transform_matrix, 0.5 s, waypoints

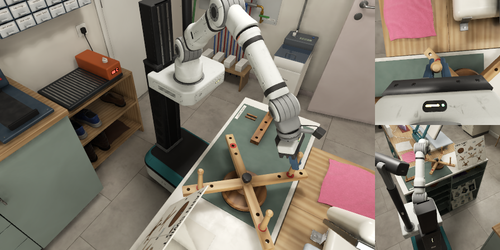R 732 -235 146, 42 6 -91, 14 -99 0, 15. Base. Camera 783 -826 820, -47 52 -71, 76 65 -2
matrix: 0.898 0.136 0.418 0.732 0.122 -0.991 0.059 -0.235 0.422 -0.002 -0.907 0.146; gripper: 0.015
base: 0.000 0.000 0.000

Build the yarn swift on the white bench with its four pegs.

matrix: 0.898 0.136 0.418 0.731 0.123 -0.991 0.058 -0.235 0.422 -0.001 -0.906 0.134; gripper: 0.000
